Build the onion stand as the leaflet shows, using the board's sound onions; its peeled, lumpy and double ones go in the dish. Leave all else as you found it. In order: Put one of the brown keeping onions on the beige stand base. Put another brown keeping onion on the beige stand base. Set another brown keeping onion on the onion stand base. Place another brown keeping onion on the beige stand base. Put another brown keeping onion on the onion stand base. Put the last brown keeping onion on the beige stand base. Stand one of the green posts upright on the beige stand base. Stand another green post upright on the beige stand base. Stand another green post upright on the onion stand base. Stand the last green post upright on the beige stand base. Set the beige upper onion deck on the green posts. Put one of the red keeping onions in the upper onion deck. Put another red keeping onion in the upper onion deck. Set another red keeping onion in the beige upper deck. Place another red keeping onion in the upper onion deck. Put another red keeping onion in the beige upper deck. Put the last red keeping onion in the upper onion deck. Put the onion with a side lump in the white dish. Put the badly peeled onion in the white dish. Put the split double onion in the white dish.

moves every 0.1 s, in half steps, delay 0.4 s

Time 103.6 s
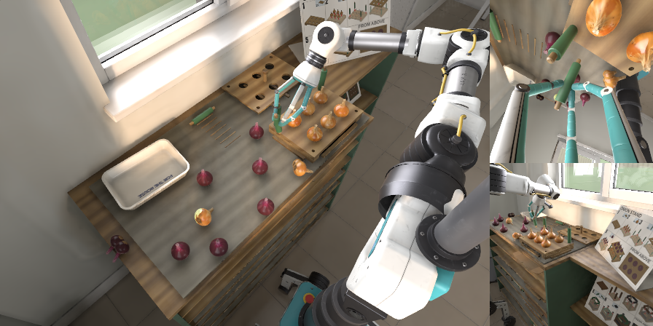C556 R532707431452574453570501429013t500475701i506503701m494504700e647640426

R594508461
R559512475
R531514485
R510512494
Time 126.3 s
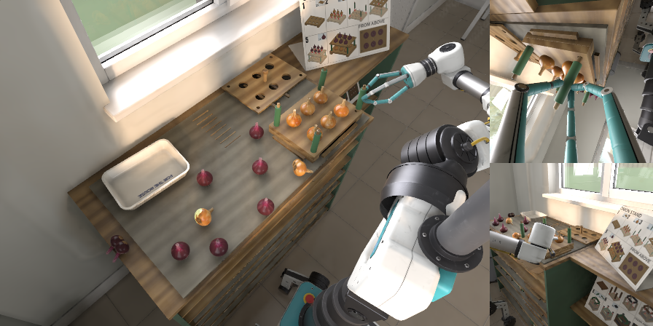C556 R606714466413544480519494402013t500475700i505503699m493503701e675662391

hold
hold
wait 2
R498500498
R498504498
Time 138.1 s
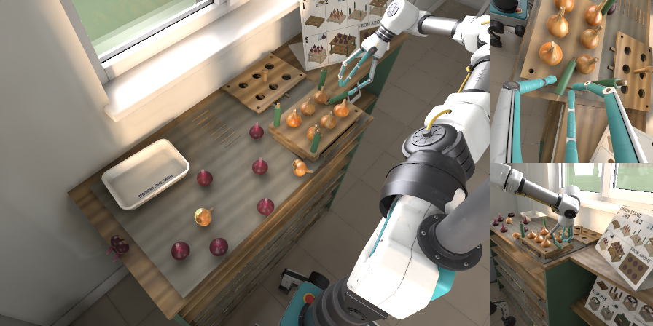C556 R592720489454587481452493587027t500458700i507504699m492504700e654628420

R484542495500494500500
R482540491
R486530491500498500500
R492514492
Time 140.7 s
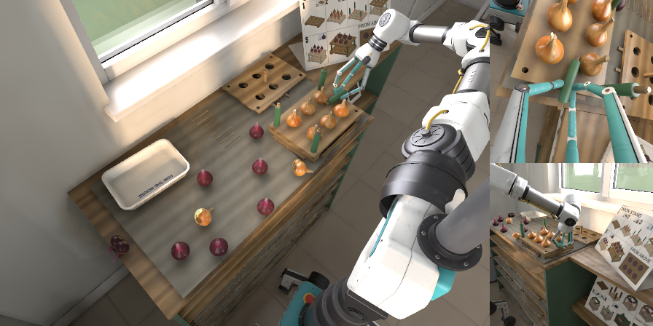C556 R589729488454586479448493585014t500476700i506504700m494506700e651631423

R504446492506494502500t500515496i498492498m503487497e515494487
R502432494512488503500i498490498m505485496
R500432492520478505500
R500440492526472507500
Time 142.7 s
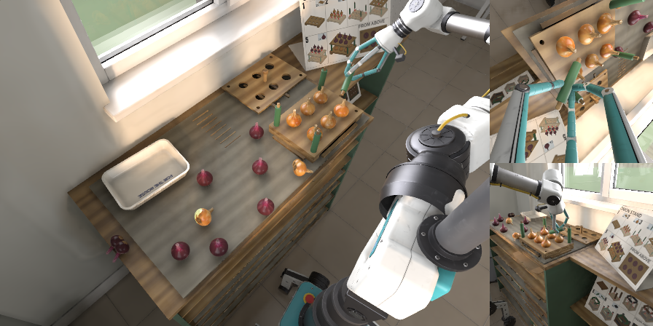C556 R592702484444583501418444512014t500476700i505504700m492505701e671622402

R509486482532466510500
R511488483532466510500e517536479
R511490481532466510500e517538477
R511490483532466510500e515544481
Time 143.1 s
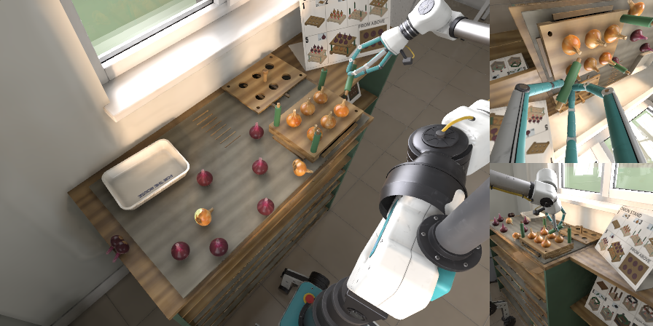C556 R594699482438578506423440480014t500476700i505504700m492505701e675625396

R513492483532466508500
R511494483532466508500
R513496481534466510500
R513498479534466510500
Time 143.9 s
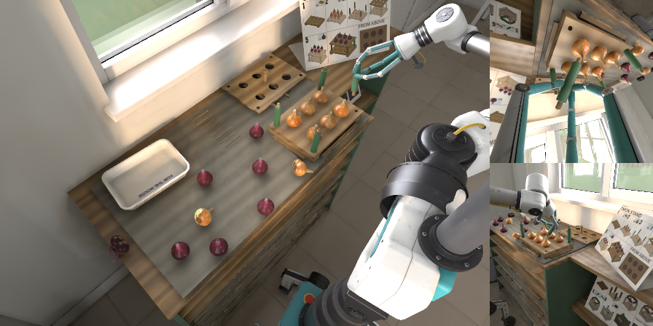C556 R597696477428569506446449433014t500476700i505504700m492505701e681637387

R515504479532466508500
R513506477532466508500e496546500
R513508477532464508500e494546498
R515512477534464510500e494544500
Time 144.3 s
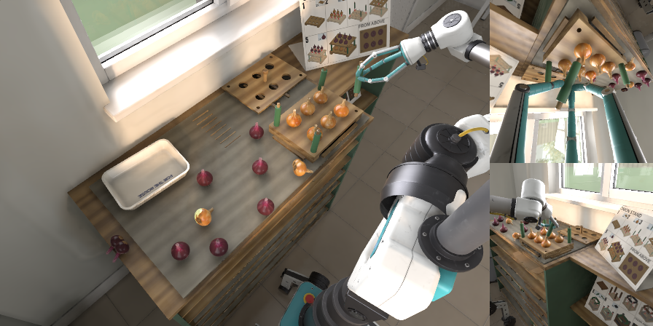C556 R599696474423563504464462415014t500476700i505504700m492505701e682643384

R517520477534466510500
R515528477532468510500
R511540479526472507500
R509550482520478505500
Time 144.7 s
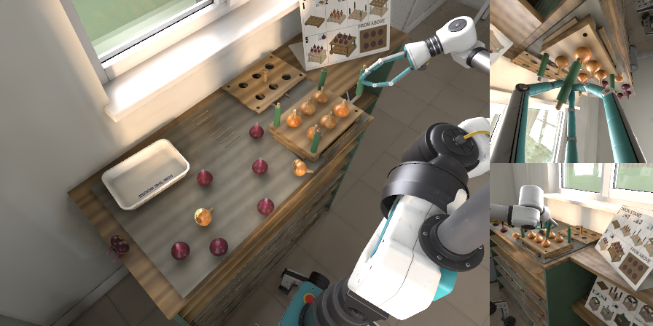C556 R602697470419559499485478404014t500476700i505504700m492505701e682650382

R505548488512486503500
R502536494
R500520496
hold
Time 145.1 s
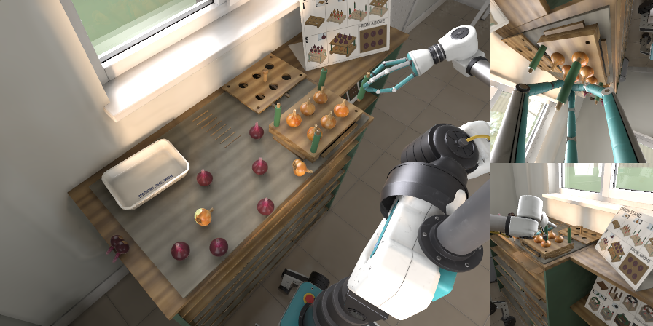C556 R605704465416554493506497400014t500476700i505504700m492505701e682656381

hold
hold
hold
hold
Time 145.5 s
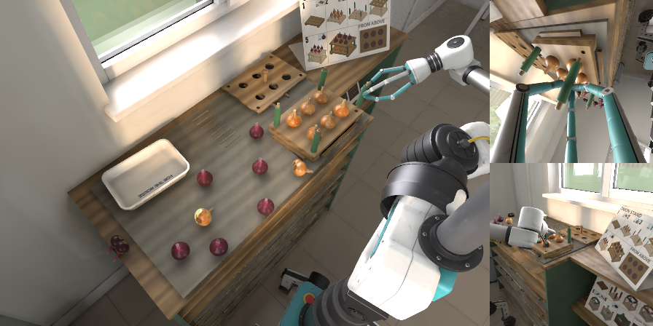C556 R605709465416554492509500400014t500476700i505504700m492505701e681658381

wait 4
R496498498
R496498500
hold
R496498500
hold
hold
R498500500500500498500
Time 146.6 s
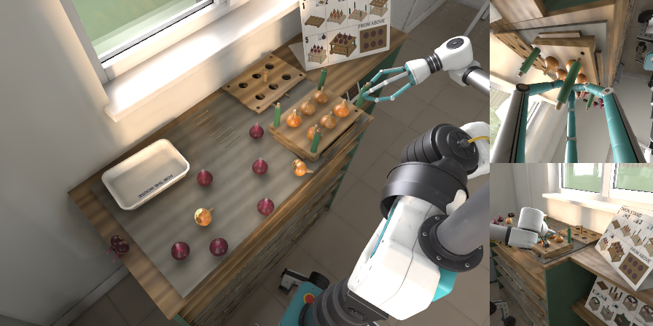C556 R605709465416554492509500400014t500476700i505504700m492505701e681657381

R500502500496500496500
R504506502494500494500
R504508502
R502508502496500496500
R498508500
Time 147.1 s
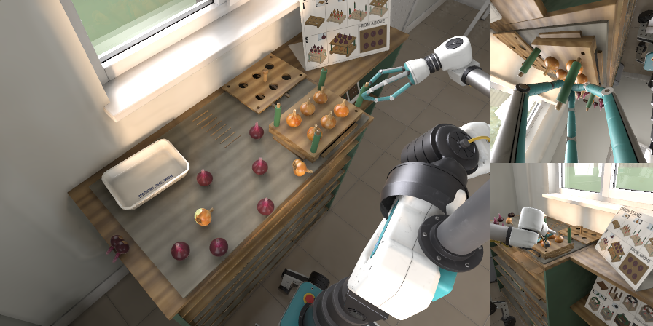C556 R605710465417555492509499400014t500476700i505504700m492505701e681657382

R494508498e494510508
R492508498
R492508498
R496508498
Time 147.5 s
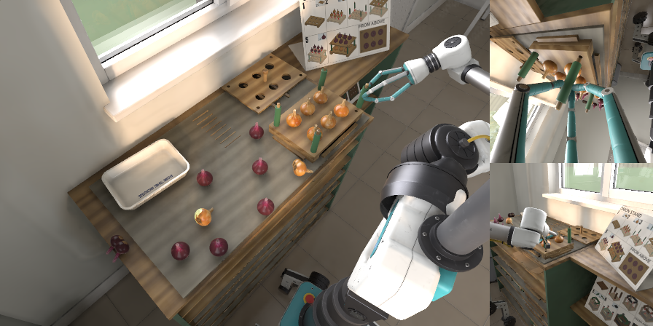C556 R606712466418557490509496400014t500476700i505504700m492505701e680656384

R498510498
R500512498
R500512498
R498512498
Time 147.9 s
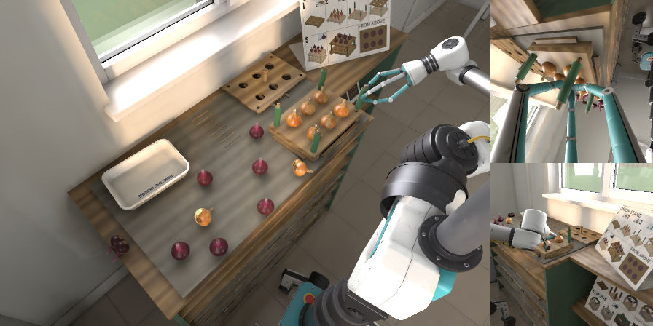C556 R605714466418557490509496400013t500476700i505504700m492505701e680657384

R498510498
hold
hold
hold
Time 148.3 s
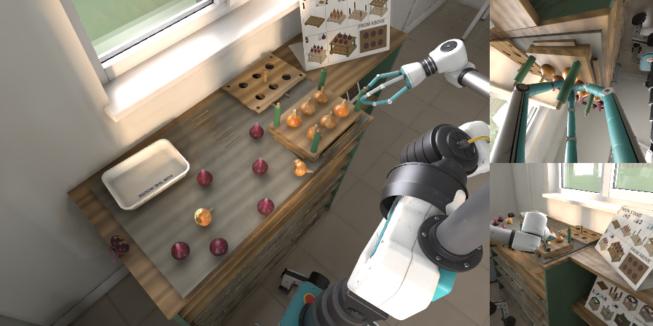C556 R605716466418557490509496400013t500476700i505504700m492505701e680658384

Rt500491500i500500501m500500499
Ri499500500m500499498
Rt500490500i500501500m499500498
Rt500490500m500501499
Rt500491500i502500500
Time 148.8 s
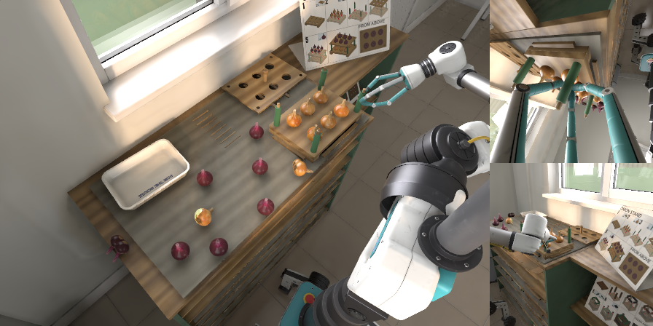C556 R605717466418557490509496400014t500476700i505504700m492505701e680658384

Rt500492499m501500501
Rt500497499i502500500
hold
hold
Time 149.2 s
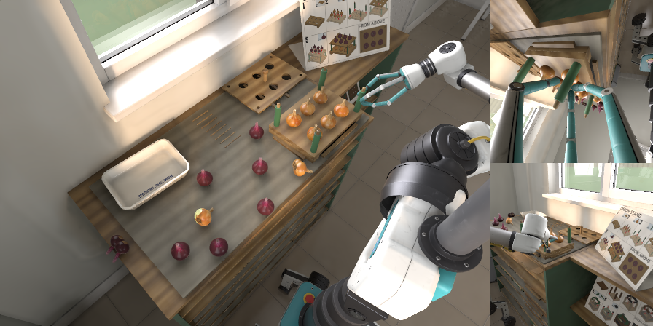C556 R605717466418557490509496400023t500462700i505505700m492504699e680658384

R498498494t500512500i520511500m481511500
R500496492
R506490492
R516478495
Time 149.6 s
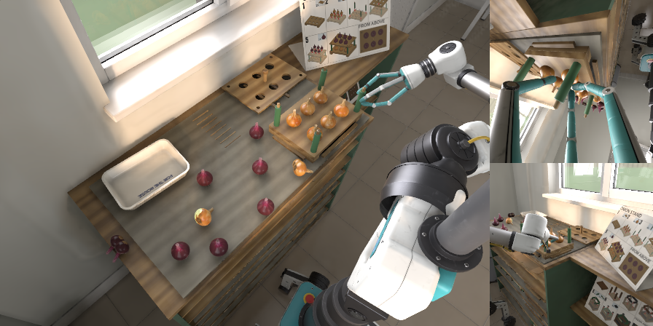C556 R605717466418557490509496400027t500458699i507505700m493504699e680658384

R526452497
R530426499e504480502
R508402508502500498500
R475392517502498492500
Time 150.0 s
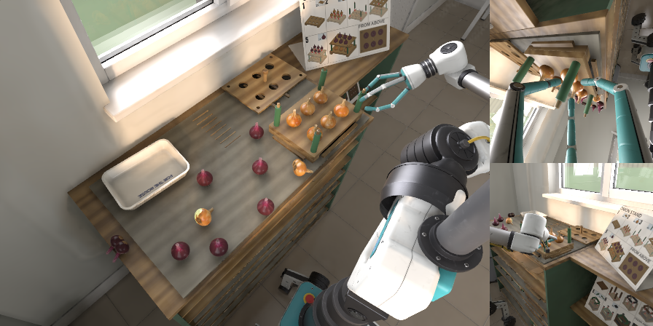C556 R606716465418557491509496400048t500469699i526515700m474515700e680658383

R434402533503498486500
R408422546503496482500e470452573
R389446557505496478500e455462594
R383460560507496472500e445462601
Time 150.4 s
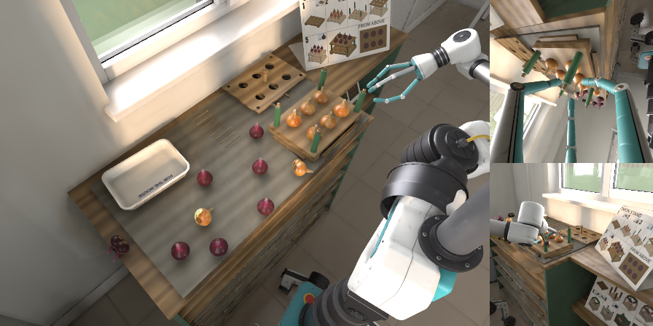C556 R609701466419558491509497400049t500469699i527516700m474515700e681652383

R379472562510496468500e435462607
R377482560510496464500e421462608
R375488562510496462500e406468614
R375490562510494460500e390474615
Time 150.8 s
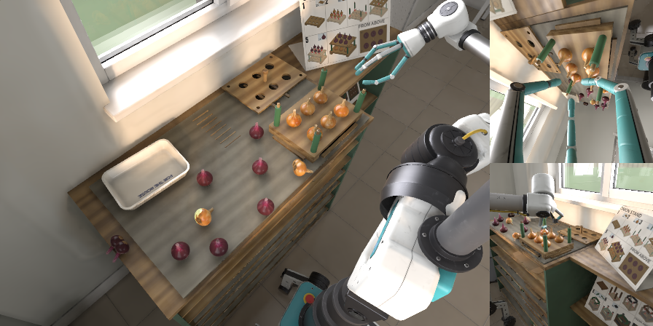C556 R593691475428568491511498401049t500469699i527516700m474515700e675644396

R375492560512494461500
R375492560512494459500
R375494560512496459500
R375494560512496461500
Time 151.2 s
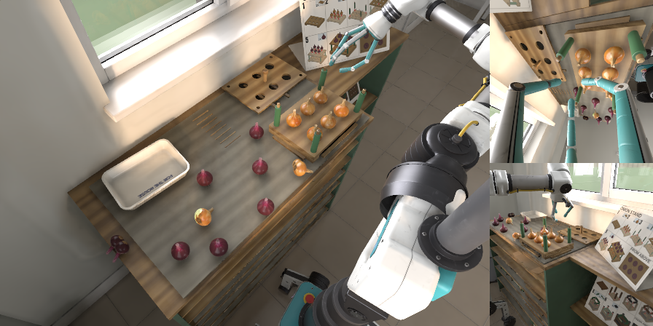C556 R572690487445583493514501401049t500469699i527516700m474515700e660638416

R377502558512496461500
R379506556512496463500
R383520556510496466500
R387534555509496470500
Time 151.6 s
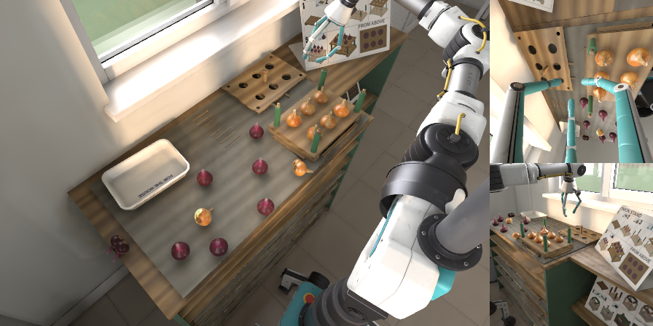C556 R552690498466594497518503402049t500469699i527516700m474515700e635635433

R399556549509496474500
R414576542509496478500
R438590531507498484500
R463592520504498490500
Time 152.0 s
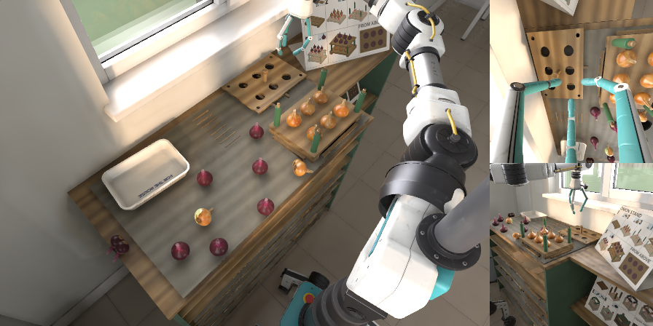C556 R532694509486599501521504402049t500469699i527516700m474515700e602633442

R486578509504500494500
R496554502
R500526496
hold
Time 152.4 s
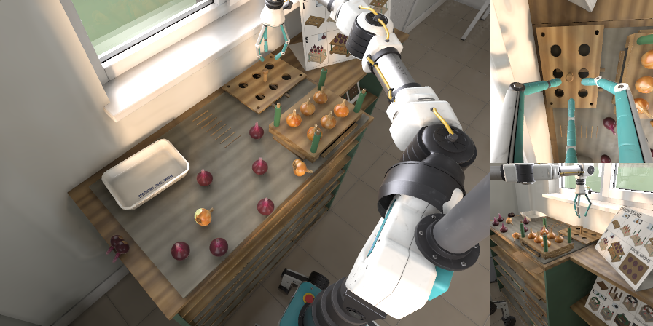C556 R520709515497600503524504403049t500469699i527516700m474515700e577636441

R502498494
hold
hold
R502506496t500505500i495497500m504497500
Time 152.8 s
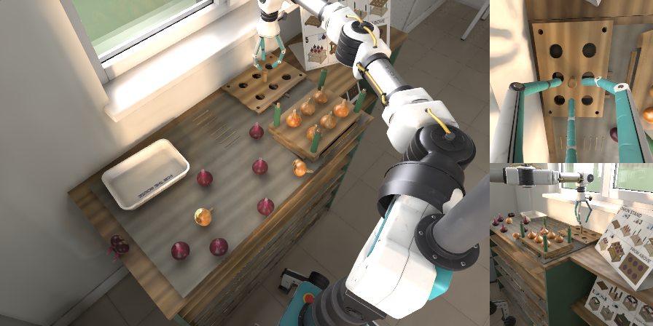C556 R519716516498600505524505403049t500469699i527516700m474515700e574640440

R502520496
R502542494t500505500i495497500m504497500
R502556494i496498499m503498499
R502552494500500502500t500509497i488493496m512494496
R502538494t500502499i496498499m503499499
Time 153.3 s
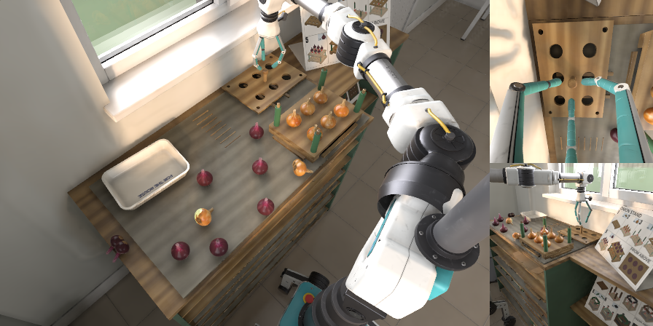C556 R519717517498600505524505403043t500472699i524514700m476514700e574640440

R502518494t500507498i492495497m508495498
R502506494t500496502i506503502m495503503
Ri506503502
hold
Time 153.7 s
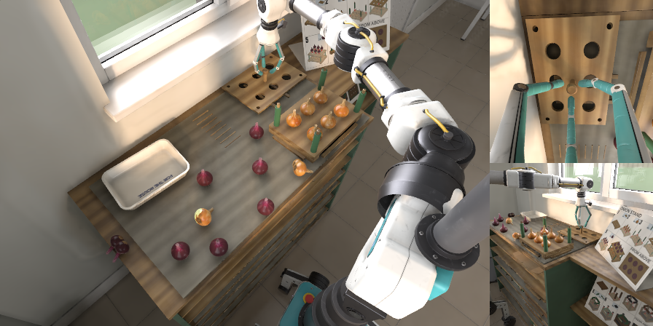C556 R519726517498600504524505403025t500480698i515509698m484509697e573645440

Rm498501500
Rt500503500i497499500m503498500
Rt500505500i495497500m505497500
Rt500505500m505497500
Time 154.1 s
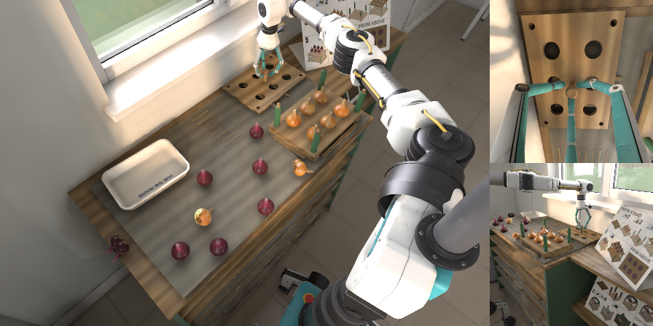C556 R519728517497600504524505403033t500477699i520511699m481511700e573646439

Rt500505500i496497500m505497500
Rt500505500i495497500m505497500
Rt500505500m505497500
Rt500505500i495498500m505497500
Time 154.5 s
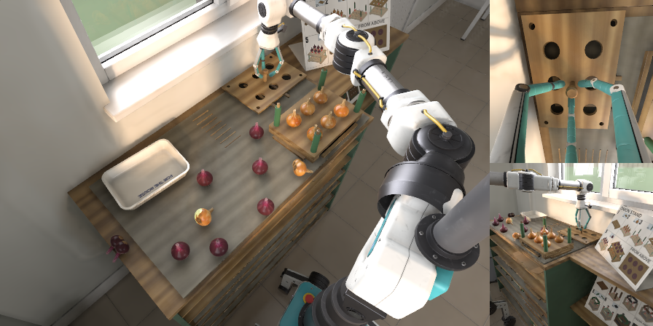C556 R519728517497600504524505403024t500481699i516509700m484509700e573645439

Rt500505500i499500500m501499499
Rt500502499i496498498m504497498
Rt500506497i490494496m511494495
Rt500511495i484490493m518490493
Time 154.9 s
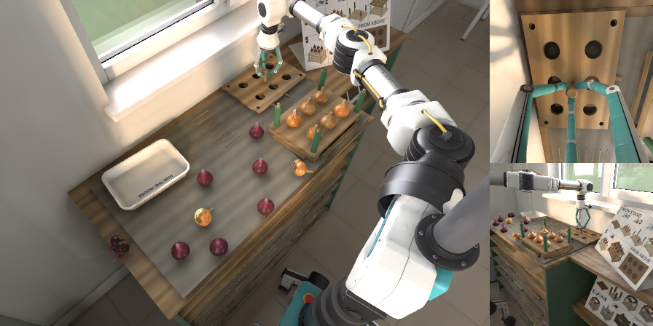C556 R519728517497600504524505403014t500487700i512507700m488507701e573645439

Ri485491494
Rt500508497i487494495m513493495
R502486492
R502476492
R502456492m513493495
R502436492
R507414486t500509497i485493494m515492494
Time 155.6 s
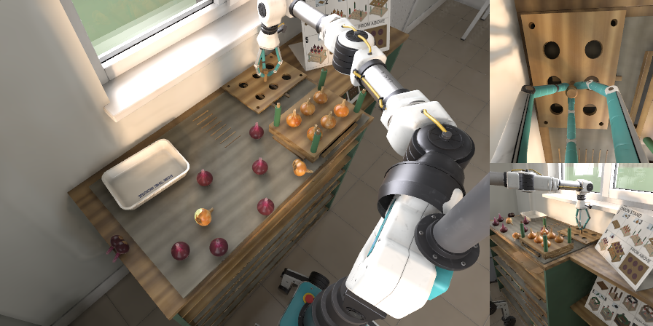C556 R519728517497600504524505403011t500489699i511506699m489506699e573645439

R513400481t500510497i484491493m517491493
R519394473t500511496i482490492m519490492
R526394465e548452508
R532402454
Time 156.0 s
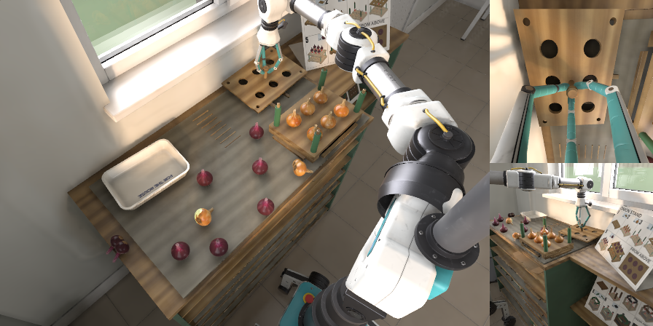C556 R519719516497600505524505403011t500489698i511506699m489506699e576641440

R541410444498500498500
R551422432
R558436427496500498500
R562450419
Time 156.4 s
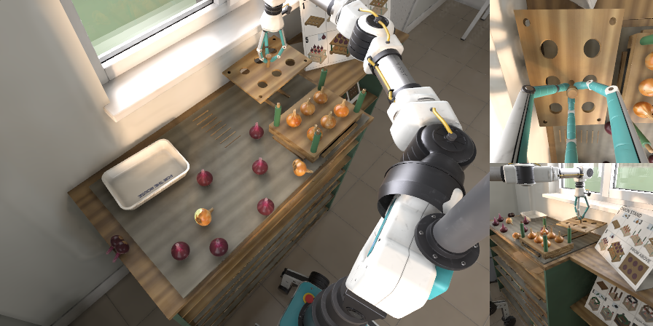C556 R523702512497600505524506403010t500490698i511506699m490506699e587633442

R564462415496500500500
R566474413t500510497i481491493
R568484411496500500500
R568490411
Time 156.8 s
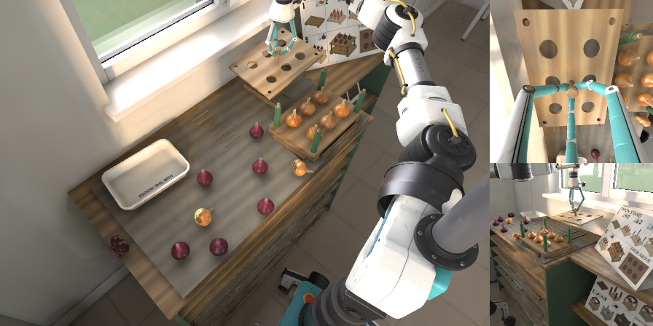C556 R531692502498600505524505403010t500490698i511506699m490506699e604629441

R568492411
R568492411496500498500
R568494411
R566496413
